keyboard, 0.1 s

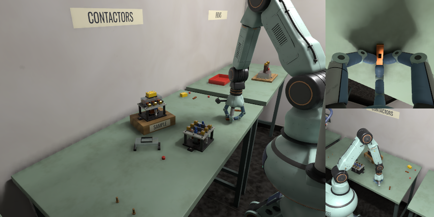R 361 514 981, 0 100 0, 47 0 88, 12, tips 0 -15 132, 13 8 132, -11 6 131. Base. Camera 512, -1 41 91, 100 3 0

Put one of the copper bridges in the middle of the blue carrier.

> x12
